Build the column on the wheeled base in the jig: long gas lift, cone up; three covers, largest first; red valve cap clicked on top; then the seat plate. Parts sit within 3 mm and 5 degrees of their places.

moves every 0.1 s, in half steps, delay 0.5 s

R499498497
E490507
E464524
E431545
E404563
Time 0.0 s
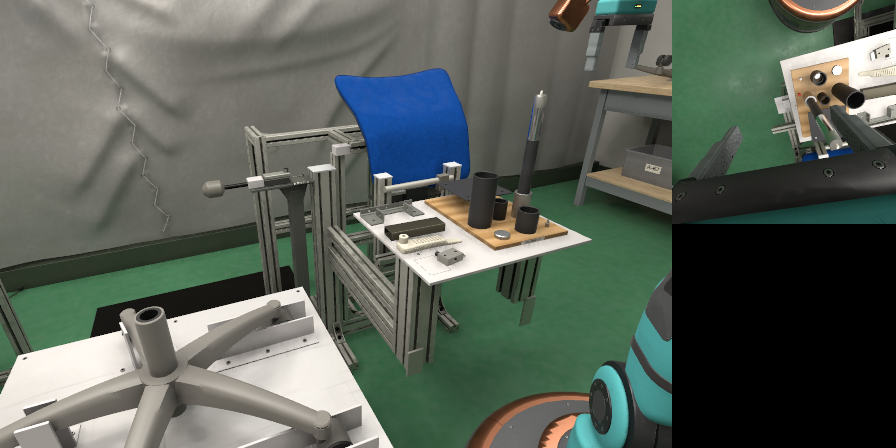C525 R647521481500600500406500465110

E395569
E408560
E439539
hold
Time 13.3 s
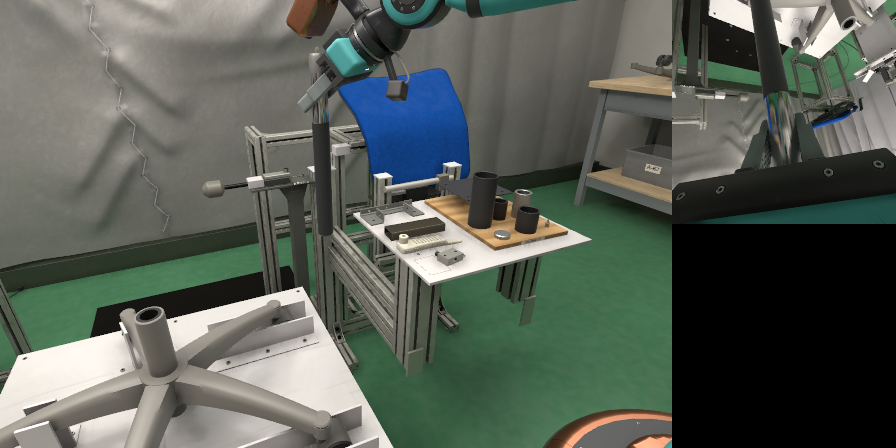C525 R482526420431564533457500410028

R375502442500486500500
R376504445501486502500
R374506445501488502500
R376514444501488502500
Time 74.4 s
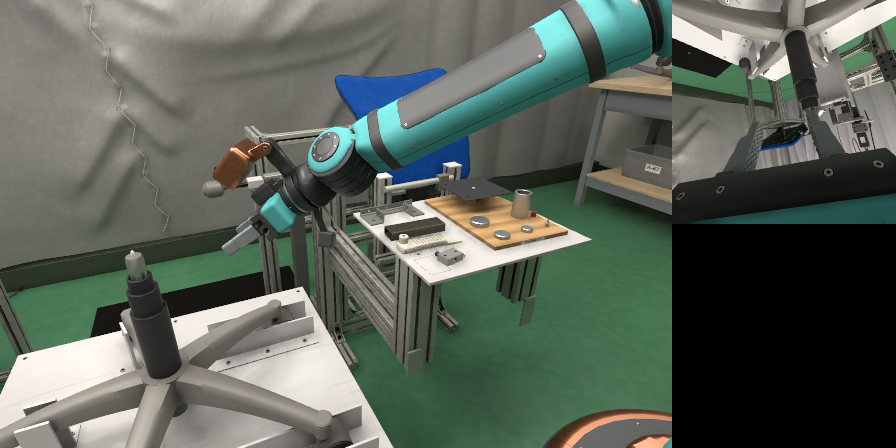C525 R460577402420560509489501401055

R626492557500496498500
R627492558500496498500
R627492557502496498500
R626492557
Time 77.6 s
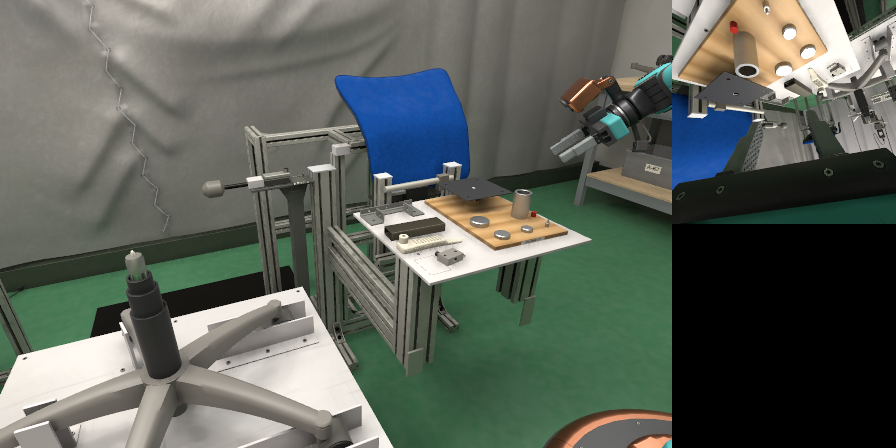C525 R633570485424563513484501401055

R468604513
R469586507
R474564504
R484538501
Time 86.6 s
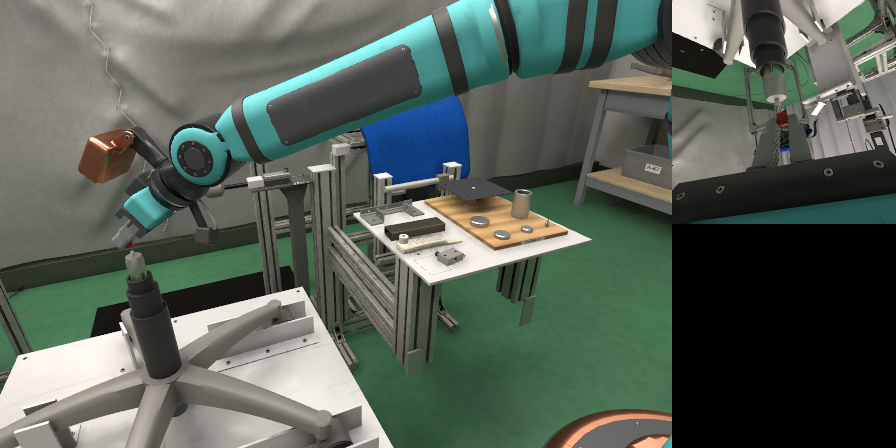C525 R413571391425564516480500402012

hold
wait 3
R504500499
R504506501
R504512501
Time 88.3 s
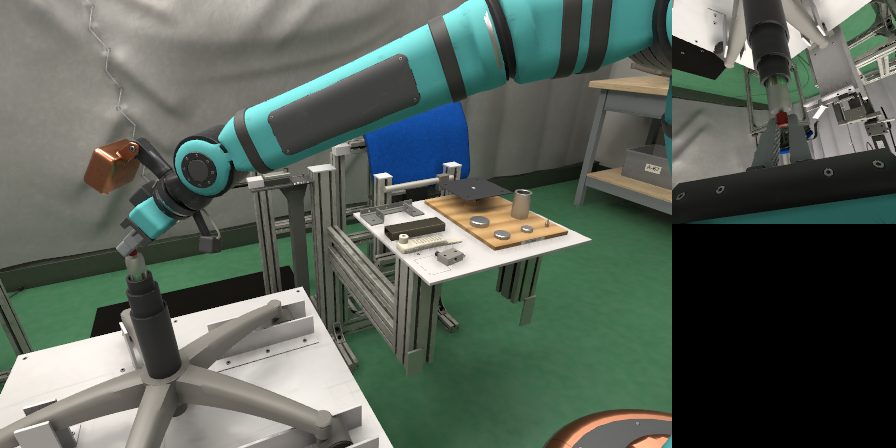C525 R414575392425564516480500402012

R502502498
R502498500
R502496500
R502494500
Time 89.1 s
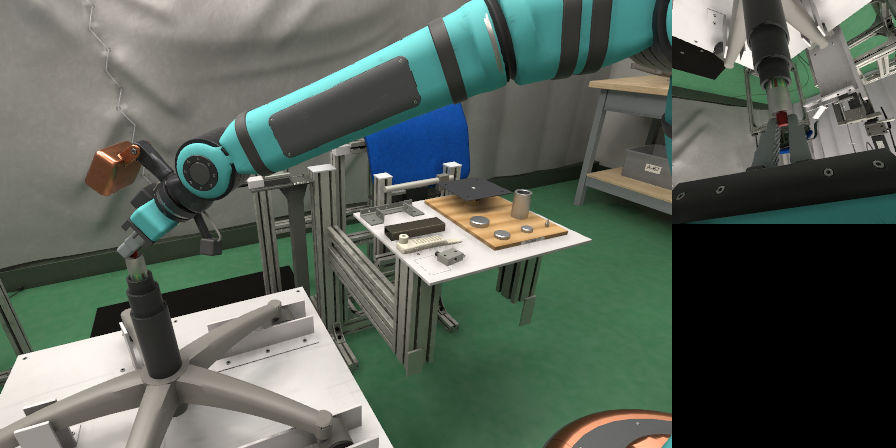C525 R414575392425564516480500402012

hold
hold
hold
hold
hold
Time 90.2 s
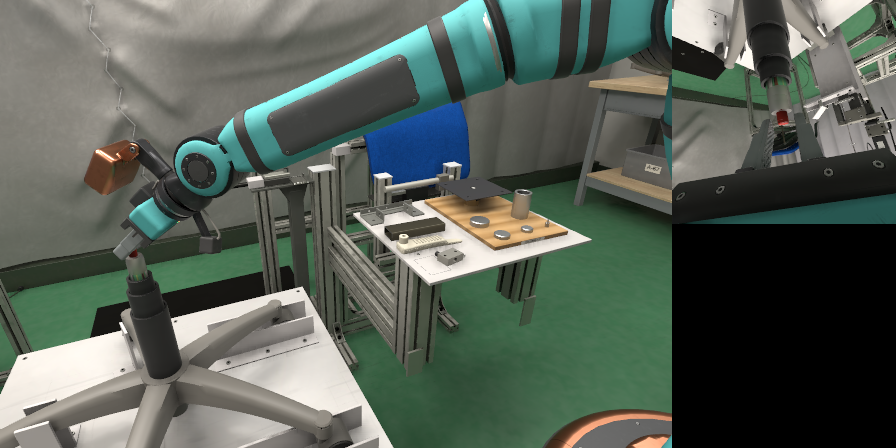C525 R414575392425564515480500402027

R614496558480502494500
R617502564478502492500
R616504566476502493500
R617506567476502493500
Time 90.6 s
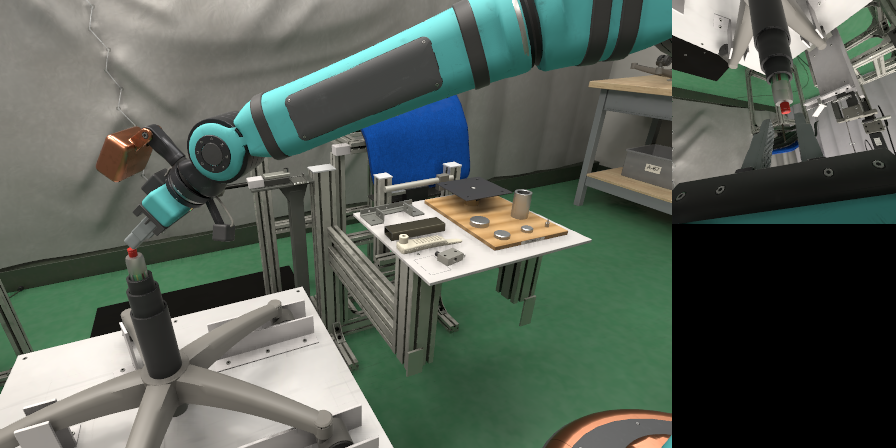C525 R423568393425565514480498402027

R616506569476502495500
R618506568476504495500
R616506567476504495500
R617506568476504495500
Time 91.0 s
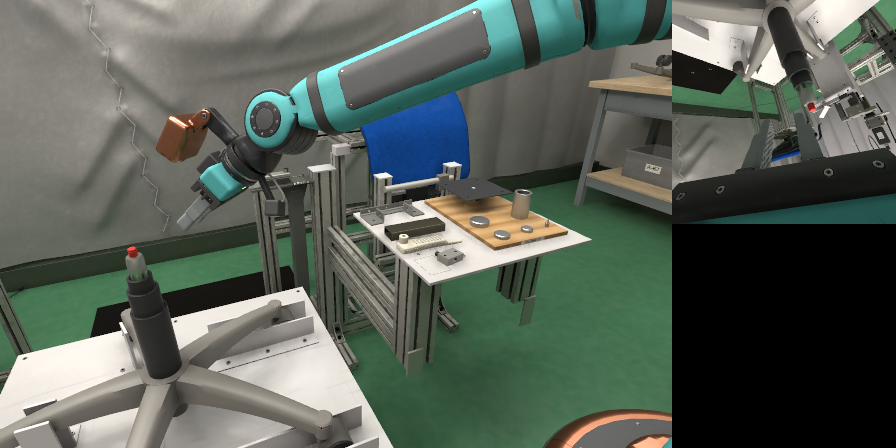C525 R443568403428569506479487403027

R616506568476504496500
R615506569477506498500
R616506568477508498500
R616504569477508498500
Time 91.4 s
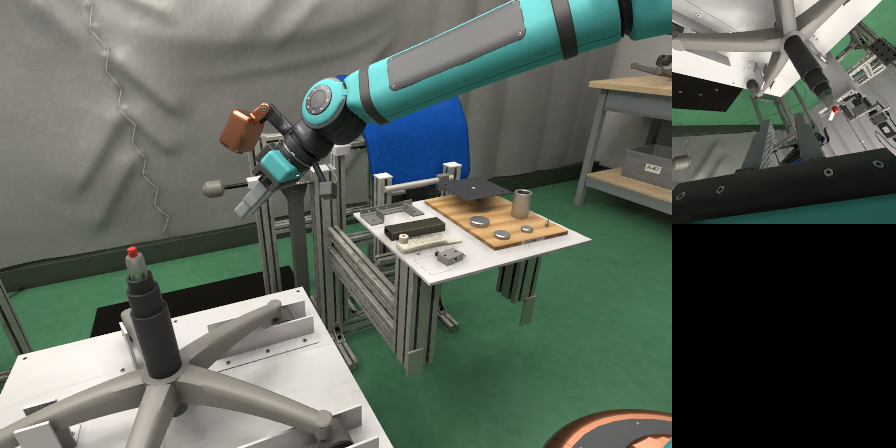C525 R463569415430571497477473406027

R615504569477508499500
R615506570477508499500
R617506570477508500500
R617506570475510501500
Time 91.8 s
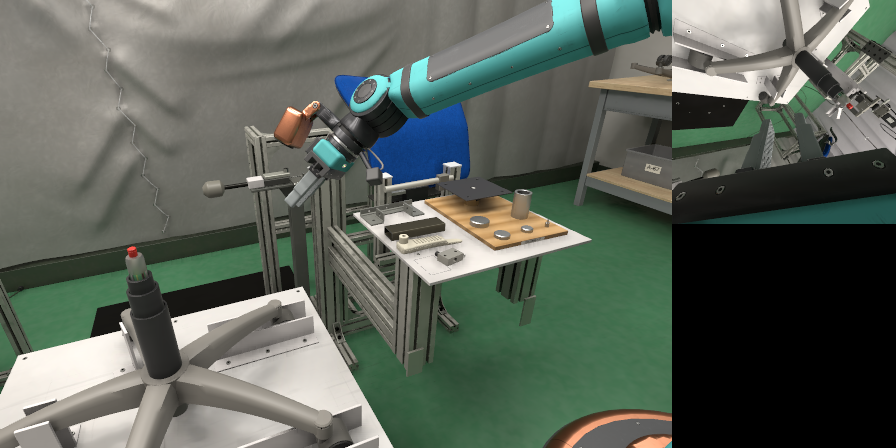C525 R482571427430571489474460412027

R615504571475510501500
R615506569475510502500
R614504570477510503500
R615504570478510504500
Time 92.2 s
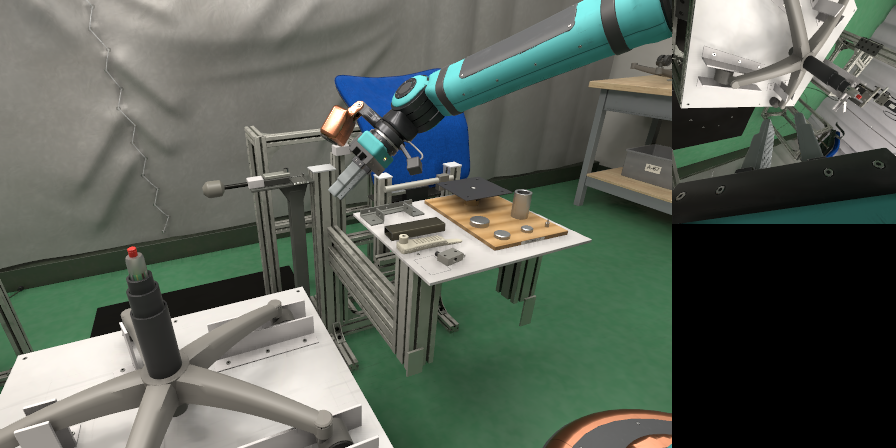C525 R502572439430569482470448420027

R613504571478512504500
R614506571476512506500
R613506572476512506500
R613504572476512507500
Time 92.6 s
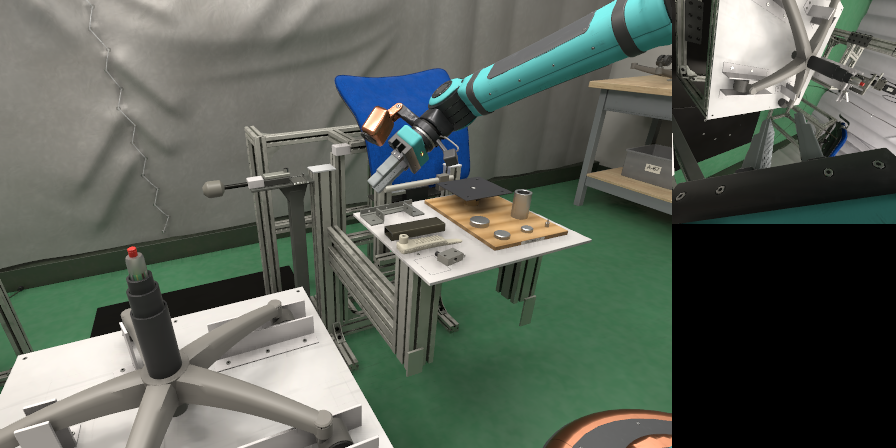C525 R522573451427564476467436431027

R612504573479512508500
R614504573479512509500
R613504572478512511500
R613504571478512511500
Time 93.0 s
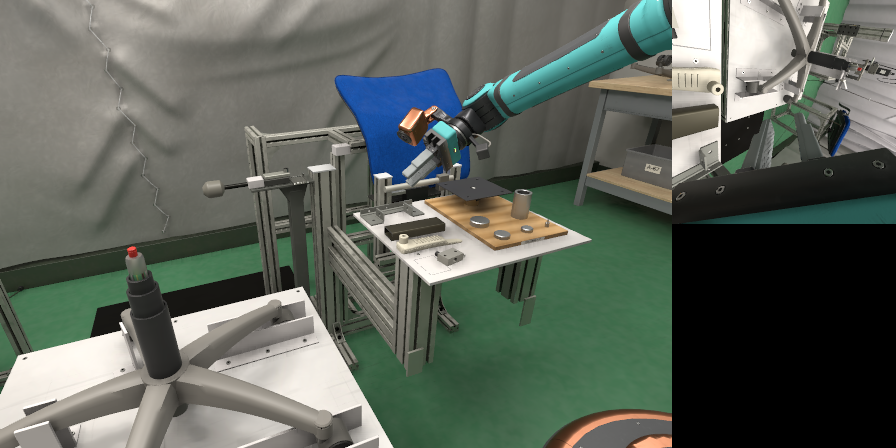C525 R542574463423557473465426443027

R612506572479512512500
R613504573479512512500
R613504574479510513500
R612504573481510515500
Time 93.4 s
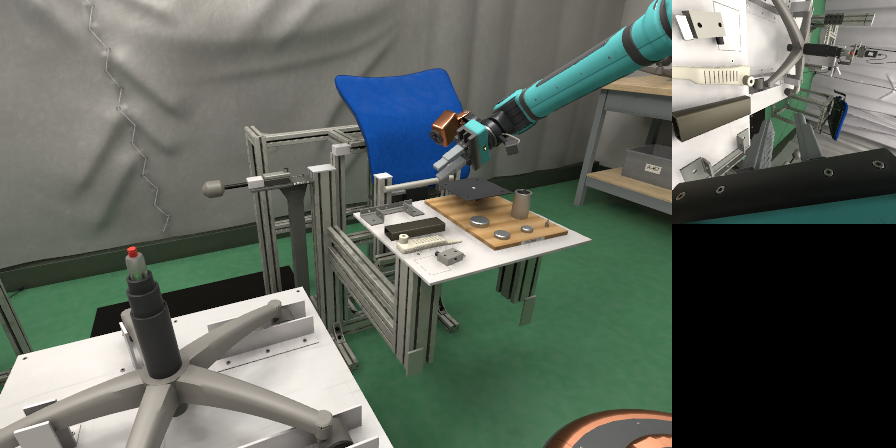C525 R562574476417549472466417455027

R611504573482510515500
R611504572482510516500
R611502571482508516500
R612502572483508517500
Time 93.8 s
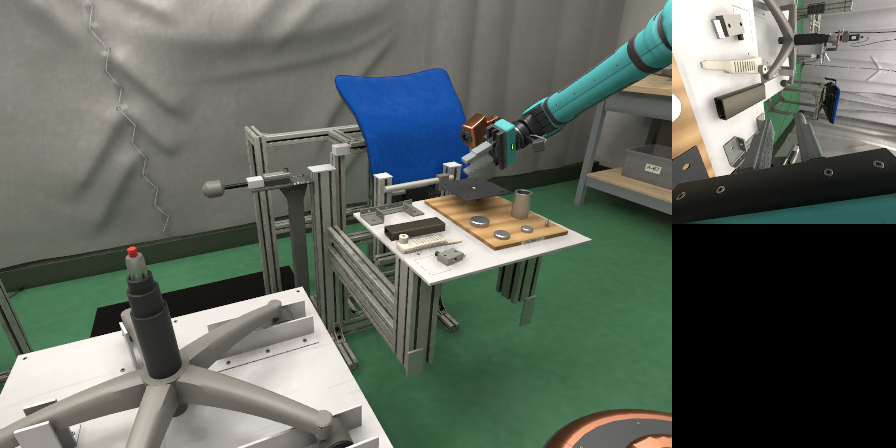C525 R581575489412538473470410469027

R610504574485508518500
R608510574485508519500
R598524572484508521500
R583544570484506521500
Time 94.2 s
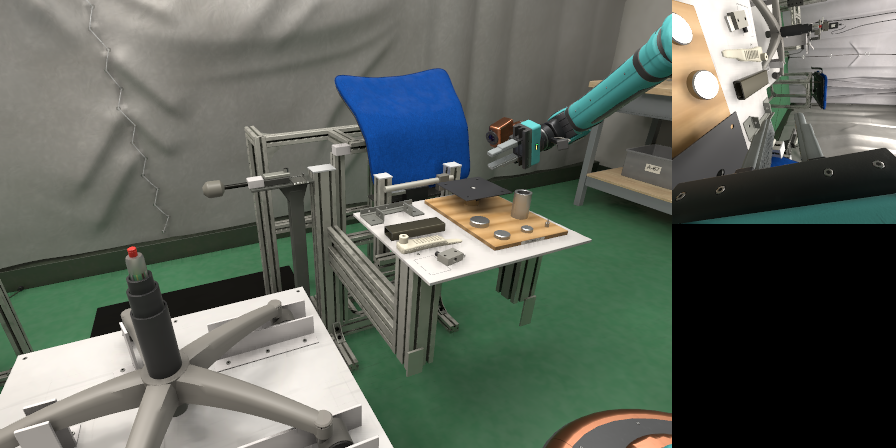C525 R601576502407527475478404481027

R543570556486506519500
R504588537490504515500
R464592515494502510500
R449584500
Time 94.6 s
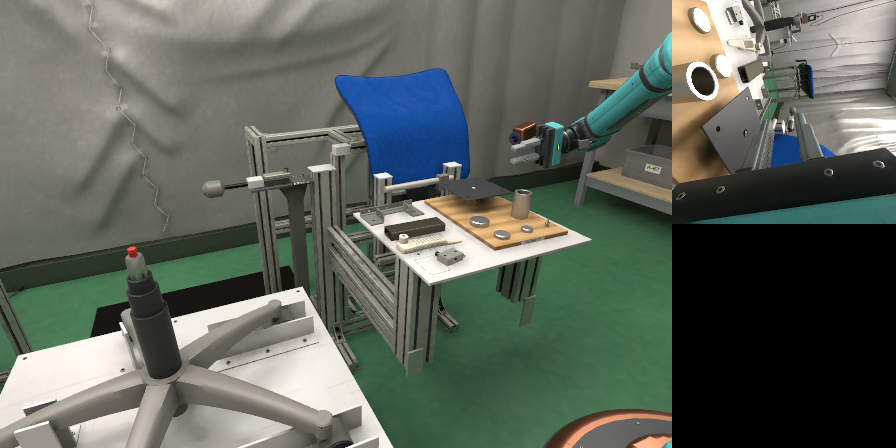C525 R620577515404514478488401491027

R449564494
R461544491
R475524504
hold
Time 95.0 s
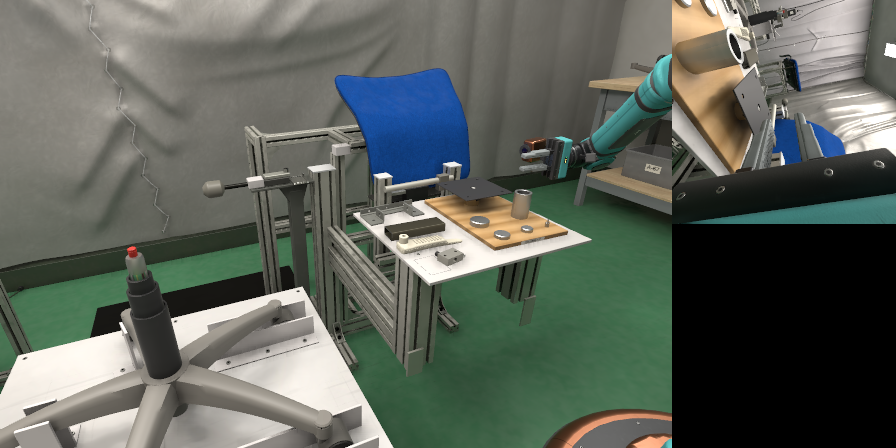C525 R627590524402502480498400499027

hold
hold
hold
hold
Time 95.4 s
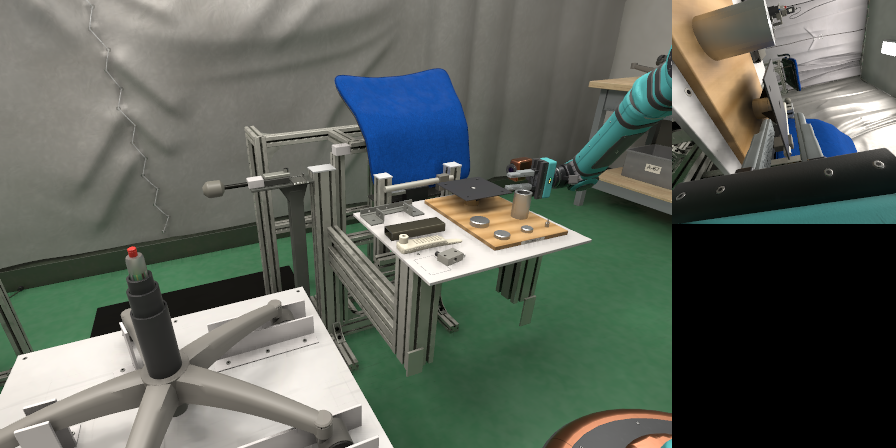C525 R619601524402500480500400500027

R499498496
R497498495
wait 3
R485500495500500500497
R470500490
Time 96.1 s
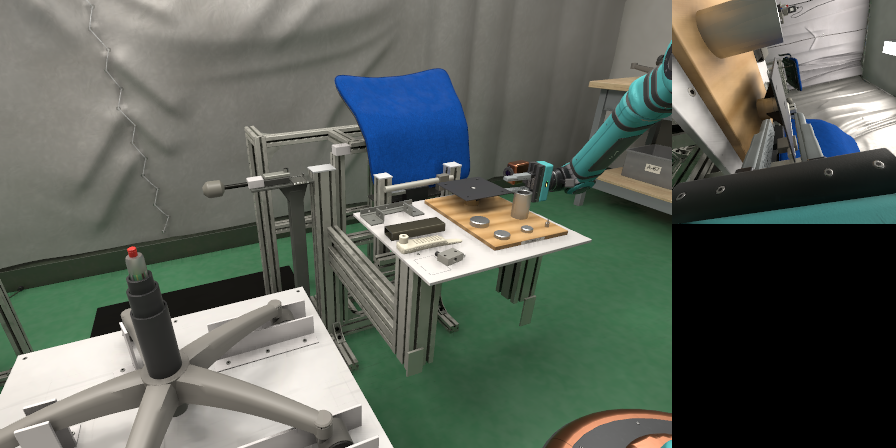C525 R619602524402500480500400500027

R454500487
R451498485
R451498489
R458498491
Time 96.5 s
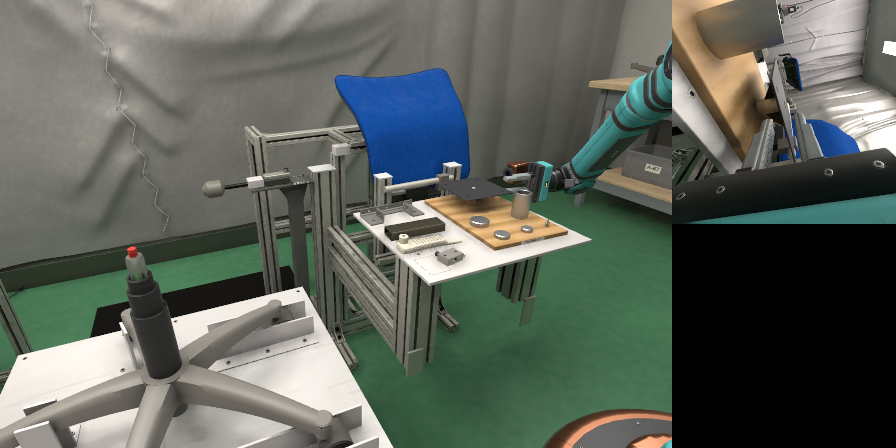C525 R618602523402500480500400500025

R471498492
hold
hold
hold
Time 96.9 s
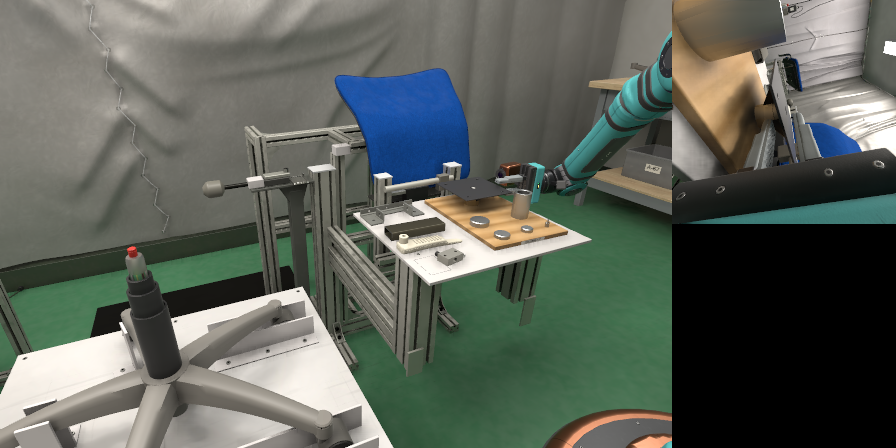C525 R610602522402500480500400500024

R499496498501500502476
hold
hold
hold
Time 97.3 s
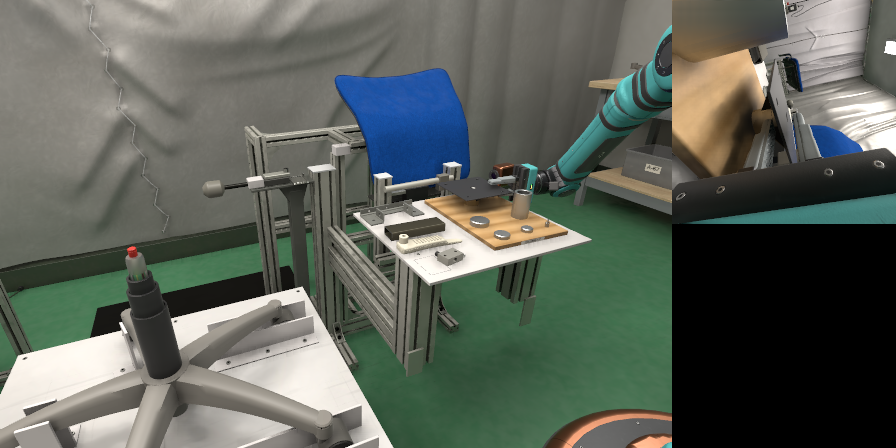C525 R607602521402500480500400500024

hold
hold
R500476498
R499456498
R499428498
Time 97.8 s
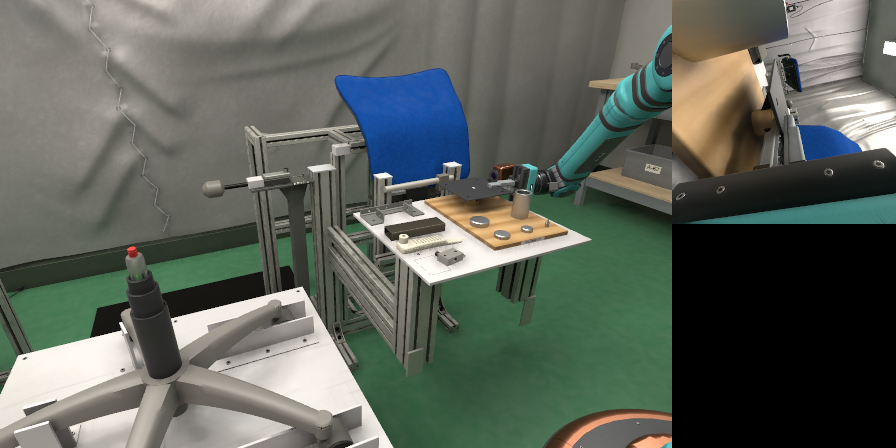C525 R607602521402500480500400500003

R495414495
R485412488
R473416477500502506500
R456428466
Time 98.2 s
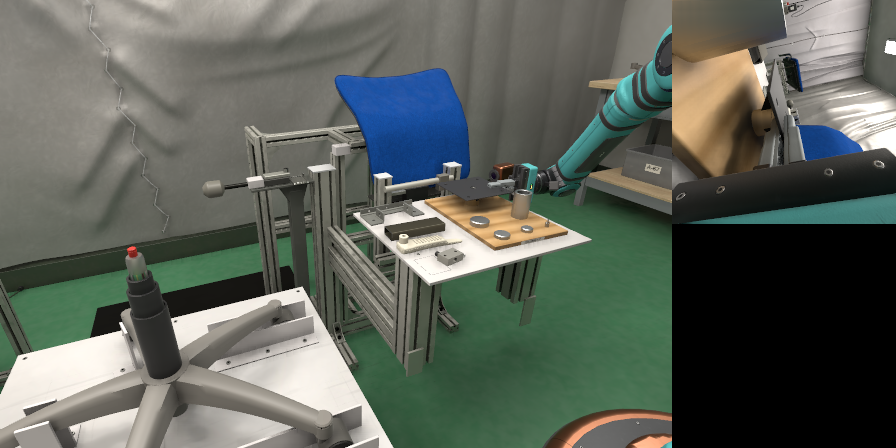C525 R607600521402501480499400500003

R440438454
R421448440
R407456427
R395464421501498504500
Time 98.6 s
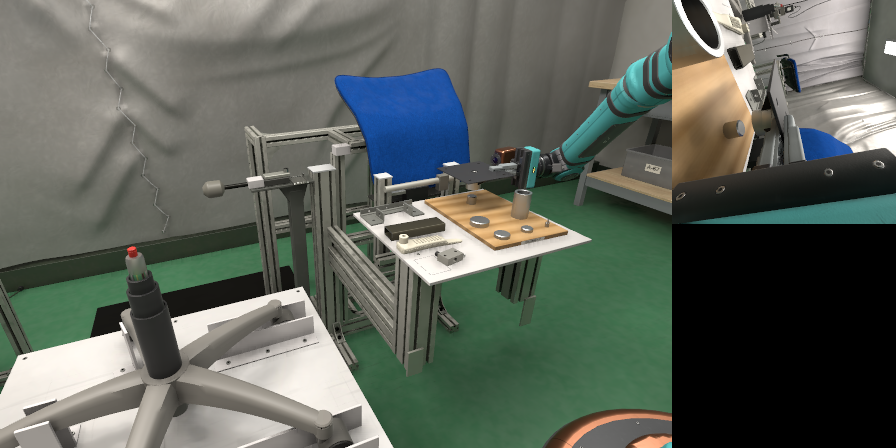C525 R605587519402501480499400500003

R392470417
R389472416
R388474416501498504500
R388472415
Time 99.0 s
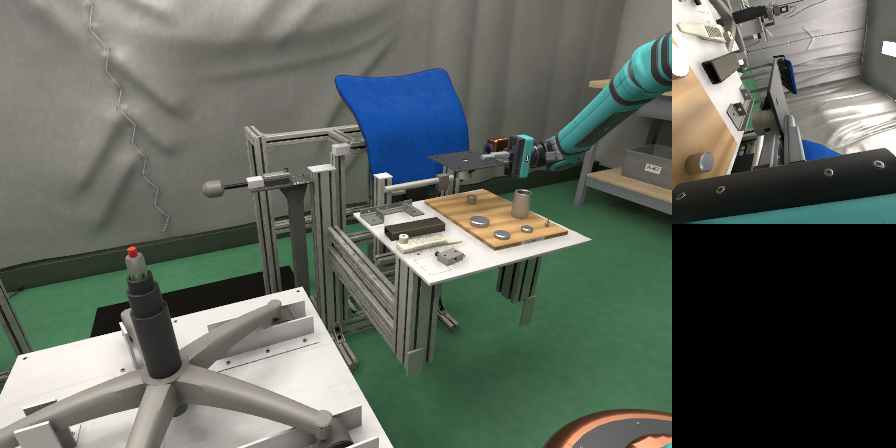C525 R592578510402500481500400500003

R389474418501496503500
R390474416500496503500
R391474415
R390474415500496504500
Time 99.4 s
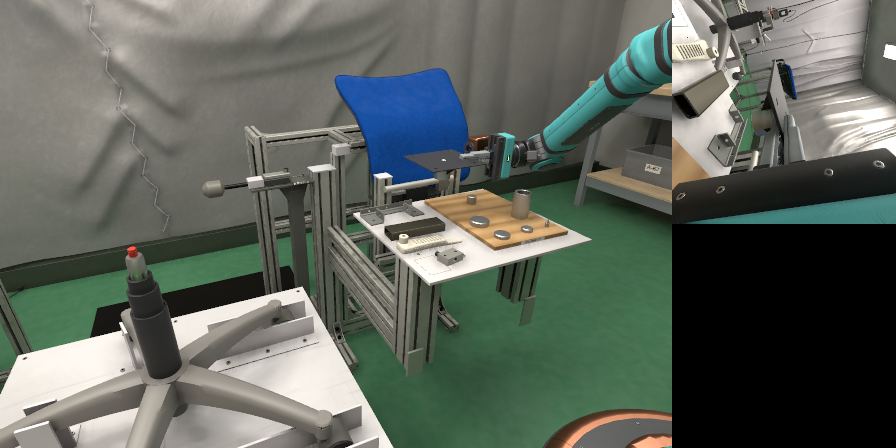C525 R573574497402500481500400500003

R391474416
R390474416500496504500
R391474418500496504500
R390474416
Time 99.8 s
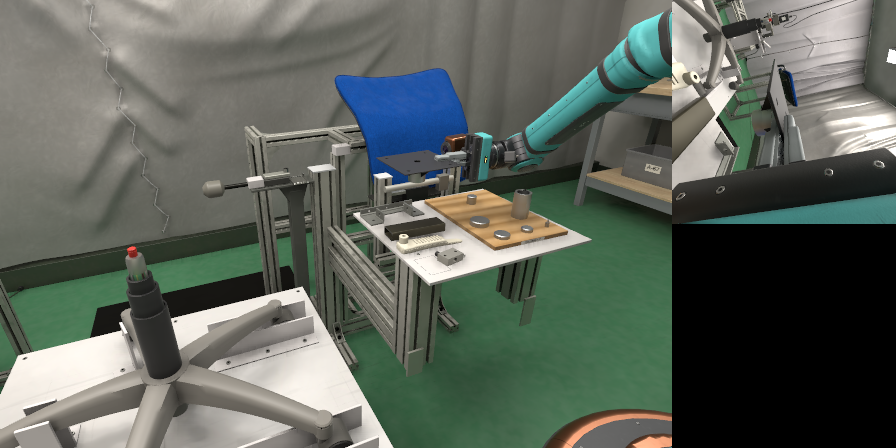C525 R554570482402501479499400500003

R391474418499496504500
R392472417500496504500
R391472418
R392472416
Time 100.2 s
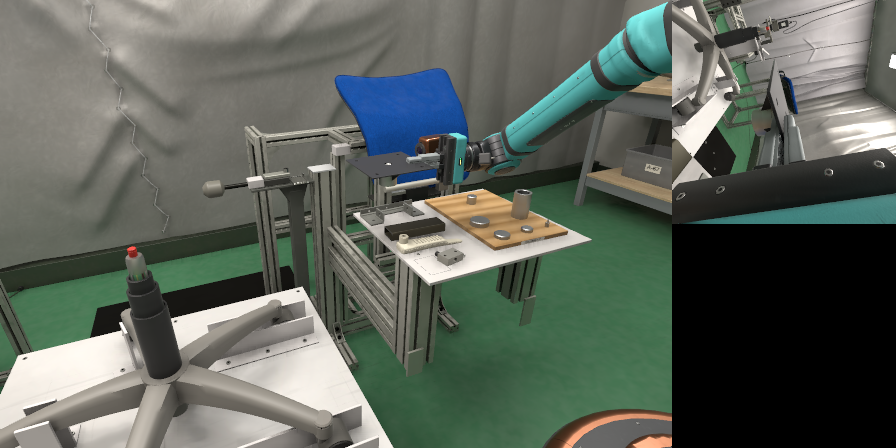C525 R534566468403501477500400500003

R392472415501498504500
R392474418
R390474420
R391474418
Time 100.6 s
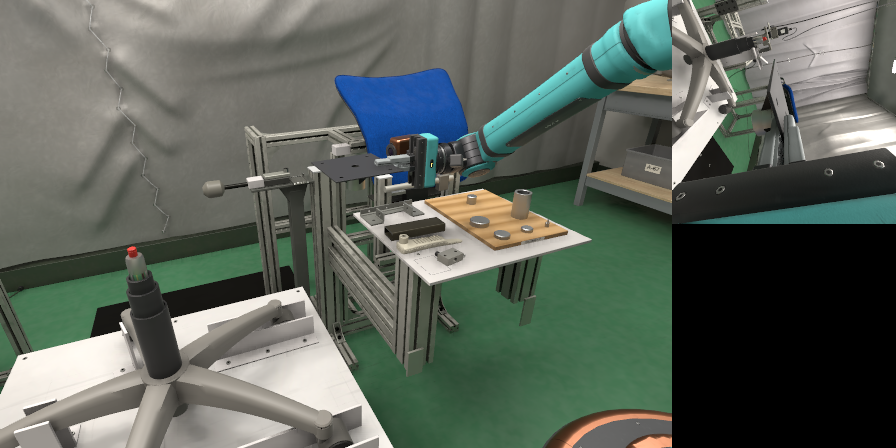C525 R515563454403500475500400500003

R391472418
R391472418
R393472418
R393474420500500503500
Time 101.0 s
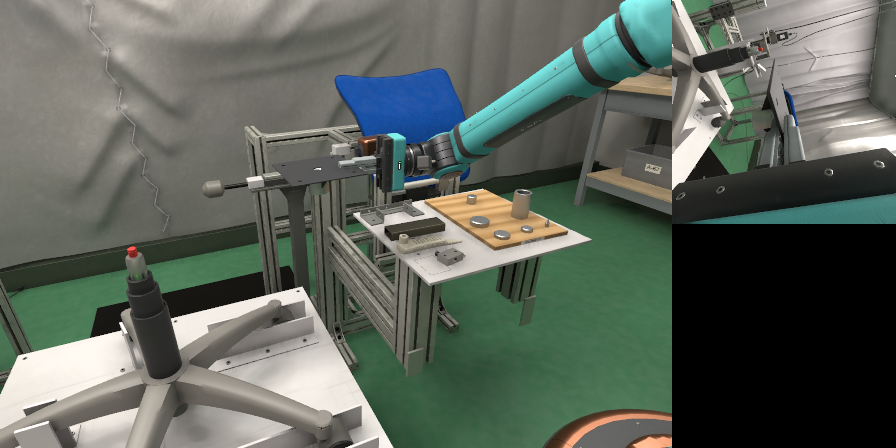C525 R495559440403500474500400500003

R393472417
R391472419499502504500
R390472418
R392474419501504504500
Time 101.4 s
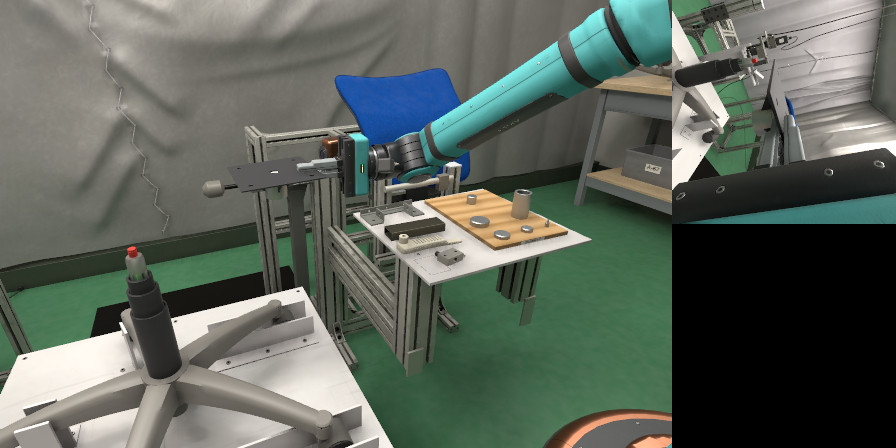C525 R476556426403501474500400500003

R392476419501504504500
R392482419500506504500
R395490417
R404512428499504504500
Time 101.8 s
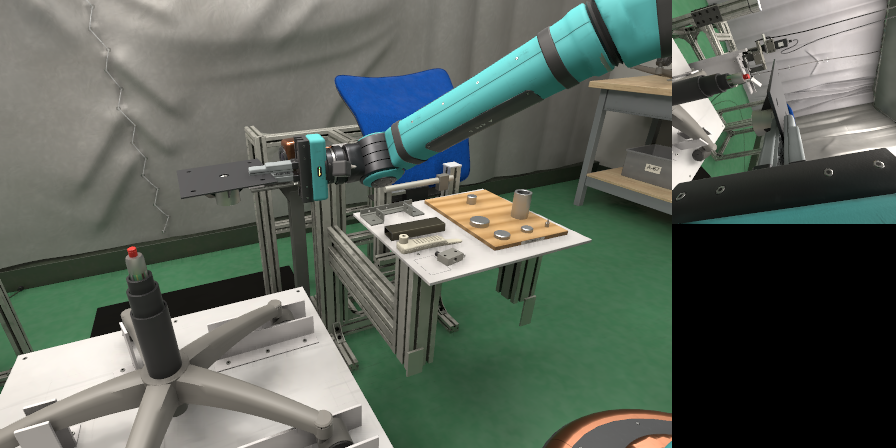C525 R456552412403501475499400500003

R422530442500504504500
R451540464
R479540481
R495526495
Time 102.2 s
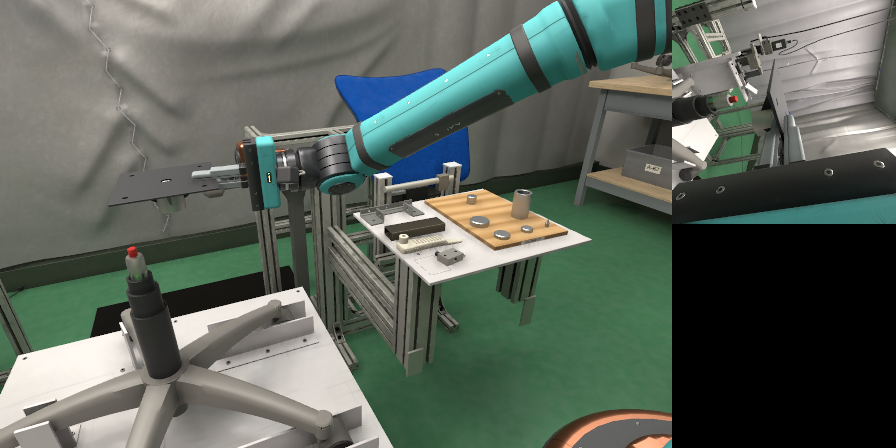C525 R437550398402501479499400500003

hold
hold
hold
hold
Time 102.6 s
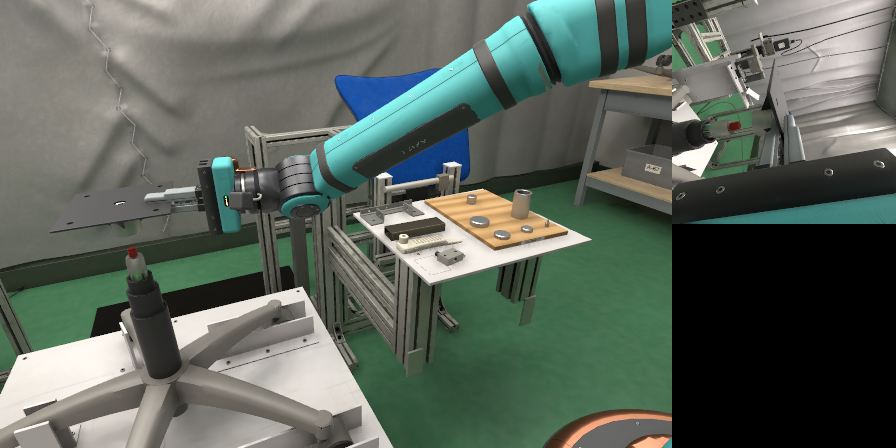C525 R426557390402501481499400500003

R503492499500500506500
R503494499
R505500498
R506508499500500507500
R508514500
R504518499
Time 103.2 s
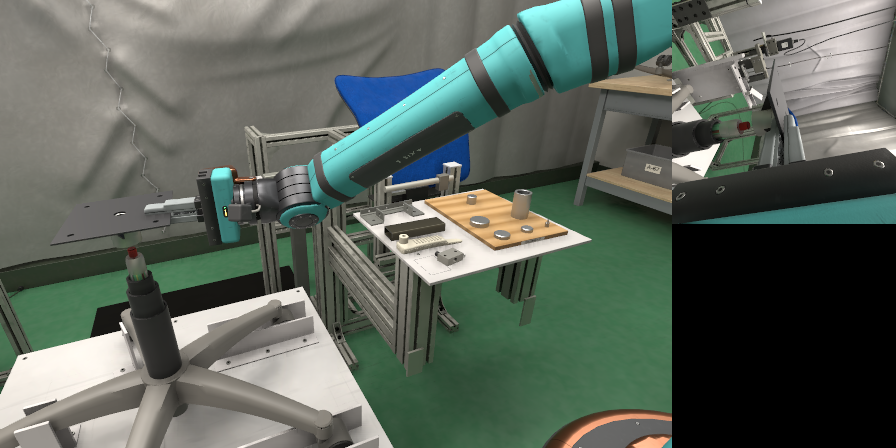C525 R426559390402501481499400500003

R504524500
R502528498
R502532498
R502530498
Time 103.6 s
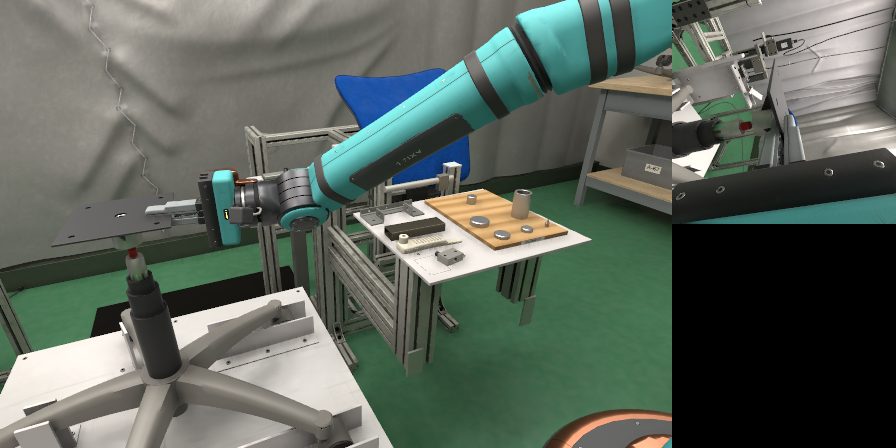C525 R427561390402499481501400500003

R502526500
R502520500
R502516500
R502514498
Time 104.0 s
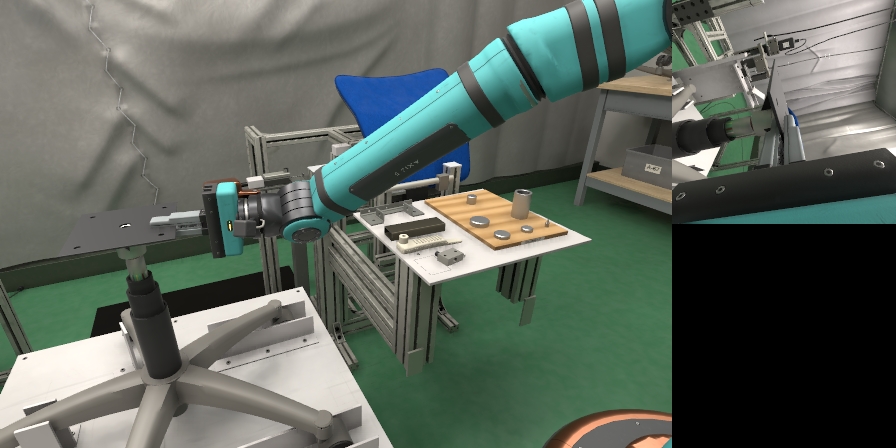C525 R427566390402499481501400500003

hold
hold
hold
R502494500500500504500
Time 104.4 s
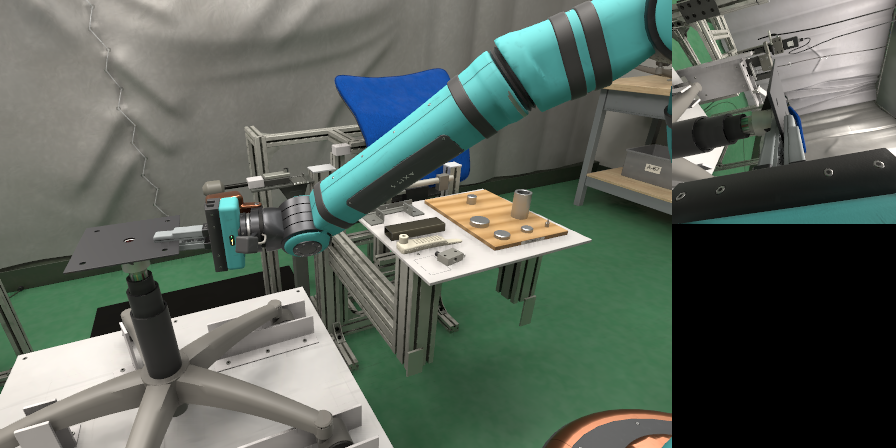C525 R427572390402499481501400500003

hold
hold
R502494498
R502494498500500504500
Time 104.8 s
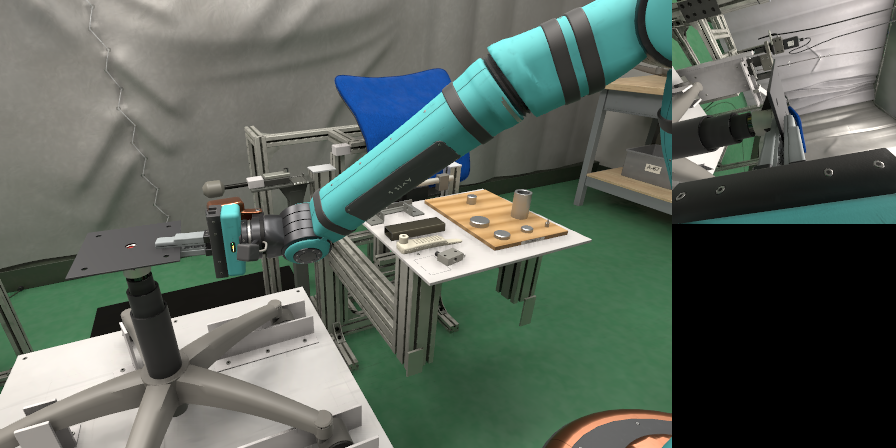C525 R427574390402498481502400500003

hold
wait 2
R502494500500500504540
R502496500500500500540
R502496500500500500540
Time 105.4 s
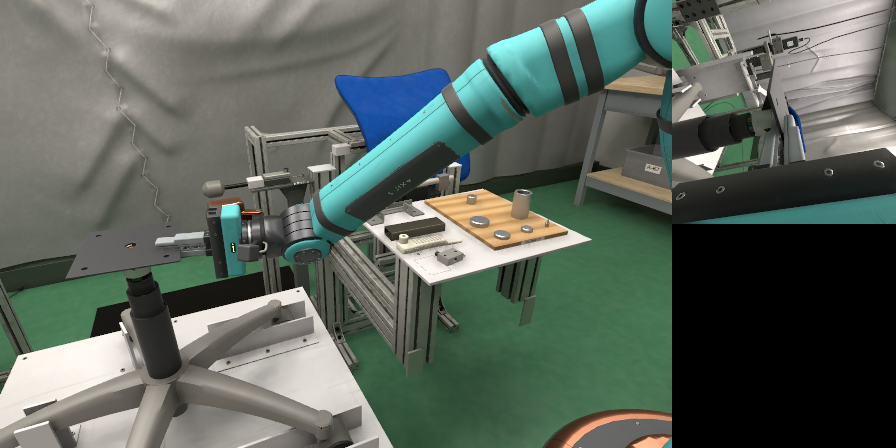C525 R427574390402497481503400500003

R502498500500500498540
R502498498500500500530
hold
hold
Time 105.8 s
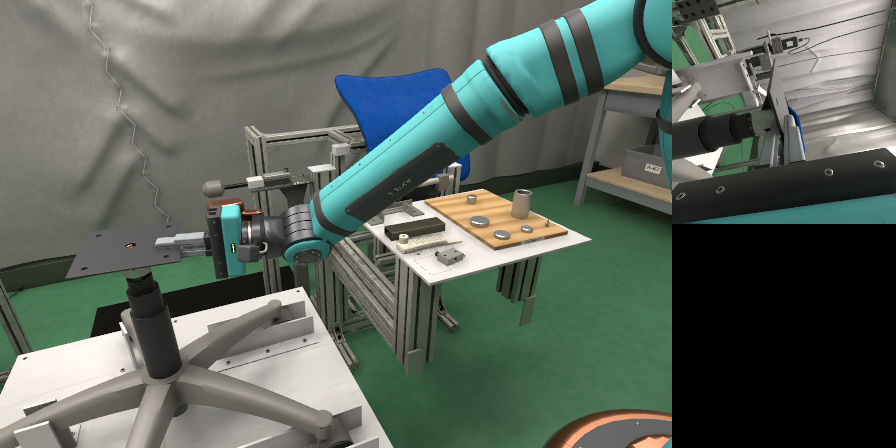C525 R427573390402496481504400500024

hold
hold
R514498502500500498500
R530500504500500496500
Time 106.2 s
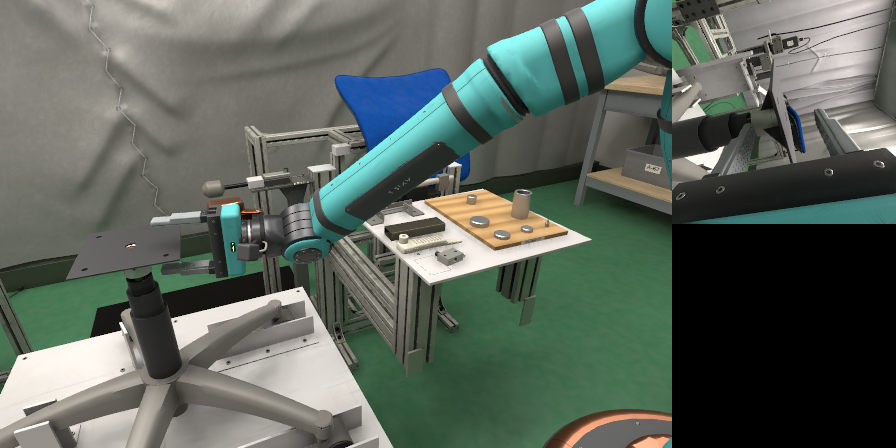C525 R427573390402497481503400500073

R552500509
R573498513
R587500517500498500500
R597498518
R597500518
R593498516500500500500
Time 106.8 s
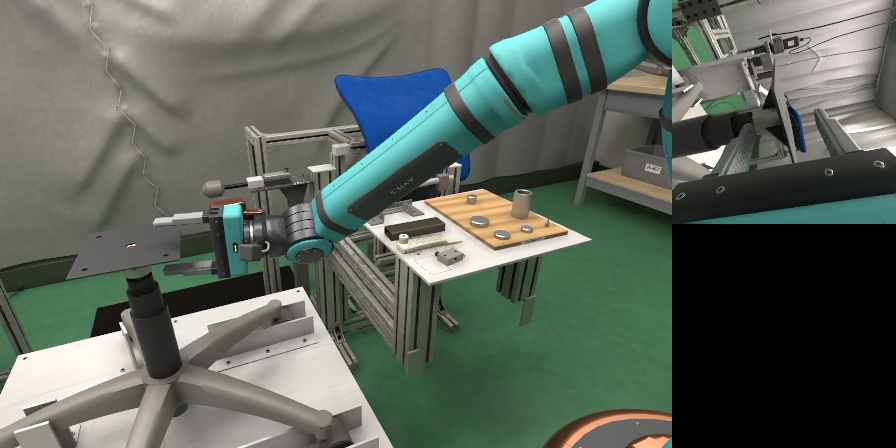C525 R430574391402498481502400500073

R579498514
R561498510
R539498507
hold
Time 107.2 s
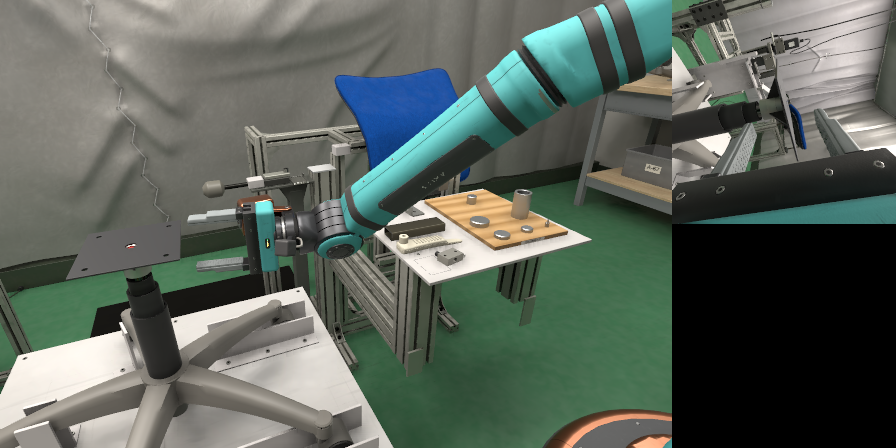C525 R445574394402499480501400500073

hold
hold
hold
hold
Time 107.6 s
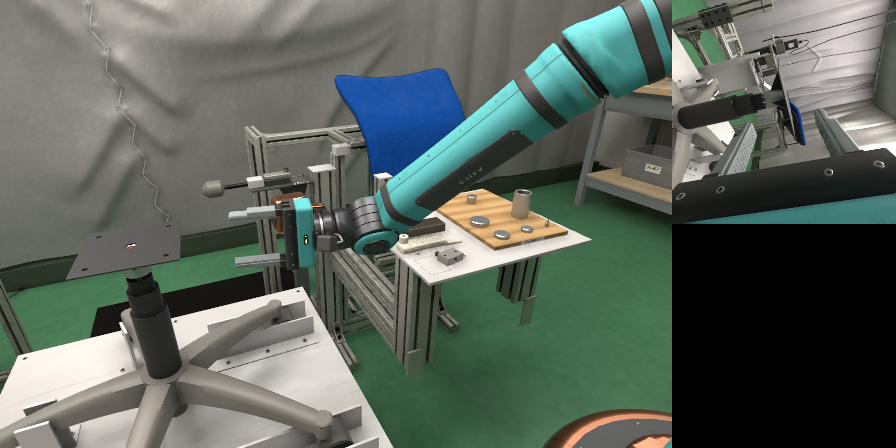C525 R458574396402499480501400500073

R504496499
R506496501
hold
hold
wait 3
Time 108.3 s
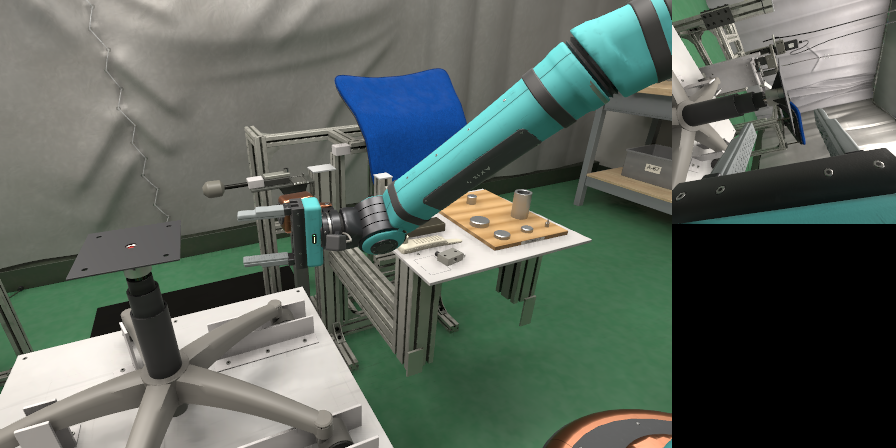C525 R459574396402499480501400500073

hold
hold
hold
hold
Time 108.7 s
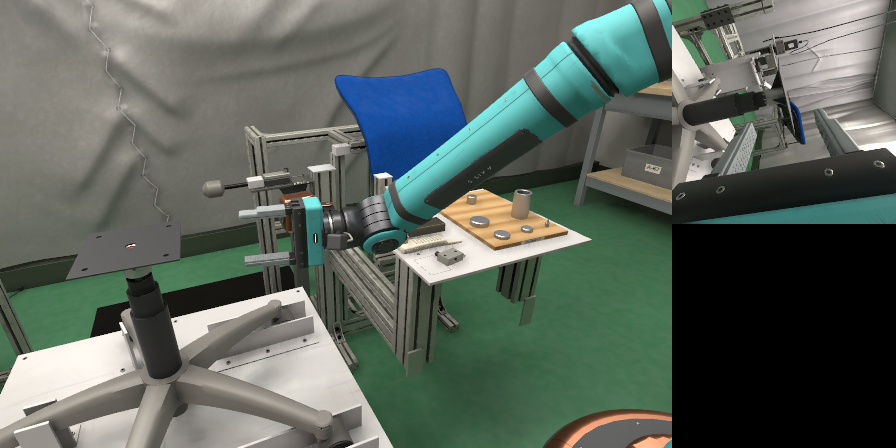C525 R459574397402499480501400500073

hold
hold
hold
hold
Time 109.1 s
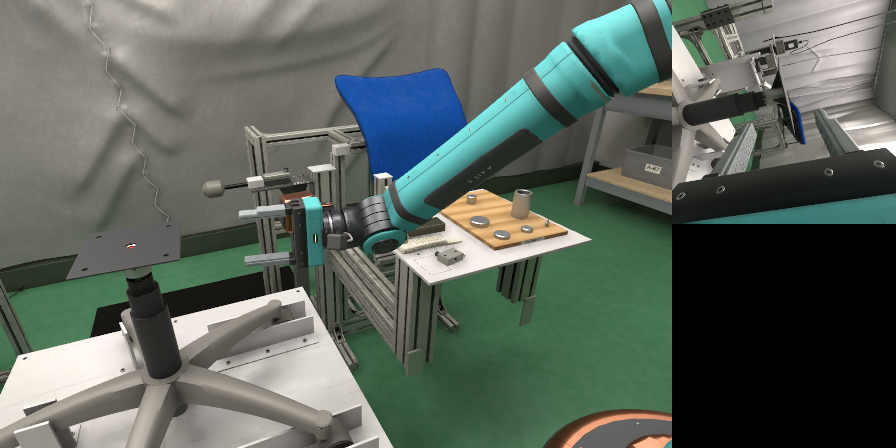C525 R459574397402499480501400500073

hold
